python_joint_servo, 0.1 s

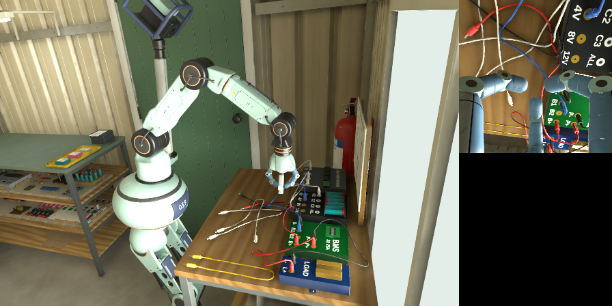R joints 5 33 88 4 57 16, 530 -36 134, -7 5 -100, 91 -40 -8, 24, tips 0 -20 133, 17 10 133, -17 10 133. Torso joints 299. Base. Camera 714 -1019 711, -33 86 -39, 94 32 -9
arm.servo_j([0.090, 0.579, 1.529, 0.069, 0.997, 0.283])
arm.gripper.move(0.024)
arm.move_thumb(0.000, -0.020, 0.133)
arm.move_index(0.017, 0.010, 0.133)
arm.move_middle(-0.017, 0.010, 0.133)
torso.move(0.299)
base.move(0.000, 0.000, 0.000)

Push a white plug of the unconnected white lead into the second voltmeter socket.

arm.servo_j([0.174, 0.509, 1.661, 0.062, 0.919, 0.375])
arm.move_thumb(0.000, -0.019, 0.133)
arm.move_index(0.018, 0.011, 0.133)
